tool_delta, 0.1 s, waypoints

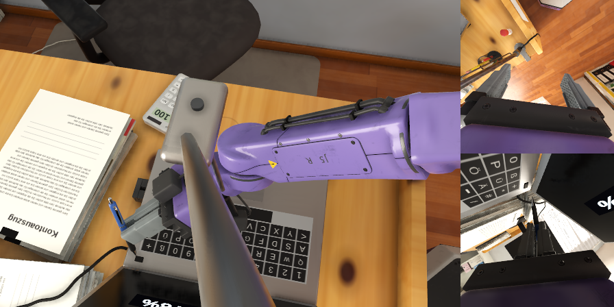R -155 552 130, -82 45 -36, 19 -38 -90, 9. L 247 364 -226, 0 100 0, 56 0 -83, 94. Camera 712, -2 91 42, 100 2 0

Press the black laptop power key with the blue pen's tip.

R500487486500499517492 L500500500
